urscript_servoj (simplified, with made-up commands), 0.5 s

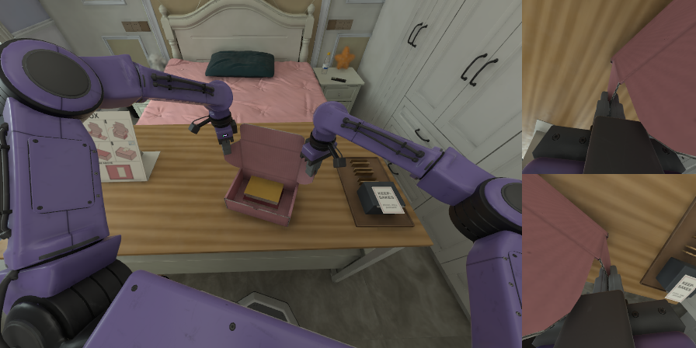R joints 96 16 84 75 -49 -106 44, 554 -29 198, 0 0 -100, 74 -68 0, 6. L joints 135 25 20 86 -19 -69 -17, 566 285 199, 0 1 -100, -81 -58 0, 6. Torso joints 805. Base. Head 16 52. Camera 122 21 685, 60 18 -78, 28 -96 0
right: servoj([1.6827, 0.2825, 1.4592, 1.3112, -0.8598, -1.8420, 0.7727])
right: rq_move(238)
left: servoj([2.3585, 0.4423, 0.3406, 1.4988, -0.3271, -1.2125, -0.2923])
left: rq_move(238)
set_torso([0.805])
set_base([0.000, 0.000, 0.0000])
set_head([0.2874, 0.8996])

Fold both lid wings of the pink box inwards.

right: servoj([1.7521, 0.2388, 1.3739, 1.3342, -0.8145, -1.7656, 1.2165])
right: rq_move(245)
left: servoj([2.4295, 0.3439, 0.2512, 1.5807, -0.2234, -1.1217, 0.0600])
left: rq_move(245)
set_torso([0.804])
set_base([0.000, 0.000, 0.0005])
